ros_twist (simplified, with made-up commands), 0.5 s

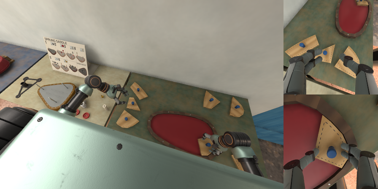R 292 -380 38, -1 -1 -100, -73 -68 1, 56, tips 0 -39 145, 12 34 146, -12 35 146. L 402 222 161, 16 -61 -78, -97 -26 0, 44, tips 0 31 146, 12 -30 147, -12 -30 147. Base. Camera 116 19 776, 49 14 -86, 28 -96 0

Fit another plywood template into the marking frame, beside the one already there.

right_twist: {linear: {x: 0.000, y: 0.000, z: 0.014}, angular: {x: 0.00, y: 0.00, z: 0.00}}
right_gripper: {position: 0.021}
right_thumb: {thumb_x: 0.000, thumb_y: 0.035, thumb_z: -0.005}
right_index: {index_x: 0.000, index_y: -0.013, index_z: -0.002}
right_middle: {middle_x: 0.000, middle_y: -0.014, middle_z: -0.002}
left_twist: {linear: {x: 0.000, y: 0.000, z: 0.000}, angular: {x: 0.00, y: 0.00, z: 0.00}}
left_gripper: {position: 0.044}
left_thumb: {thumb_x: 0.000, thumb_y: 0.000, thumb_z: 0.000}
left_index: {index_x: 0.000, index_y: 0.000, index_z: 0.000}
left_middle: {middle_x: 0.000, middle_y: 0.000, middle_z: 0.000}
cmd_vel: {linear: {x: 0.000, y: 0.000}, angular: {z: 0.000}}
